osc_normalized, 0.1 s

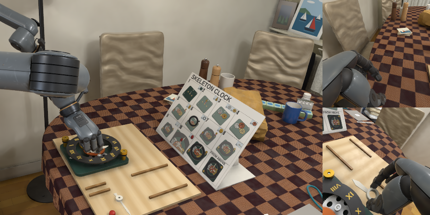R 417 -278 116, 20 7 -98, 19 -98 -3, 9, tips 18 28 124, 25 65 125, 6 44 69, -13 41 61. L 496 167 175, 18 -51 -84, -87 -48 10, 13, tips 16 -26 123, 25 -67 125, 6 -43 74, -13 -40 67. Base. Camera -12 -1092 736, 59 68 -44, 79 -61 11

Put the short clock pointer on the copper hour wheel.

[0.021, 0.028, 0.005, 0.001, -0.002, 0.109, 1.00, 0.000, 0.000, 0.000, 0.000, 0.000, 0.000, 0.000, 0.000, 0.000, 0.000, 0.000, 0.000, 0.000, 0.000, 0.000, 0.000, 0.000, 0.000, 0.72, 0.000, 0.000, 0.000, 0.000, 0.000, 0.000, 0.000, 0.000, 0.000, 0.000, 0.000, 0.000, 0.000, 0.000, 0.000]
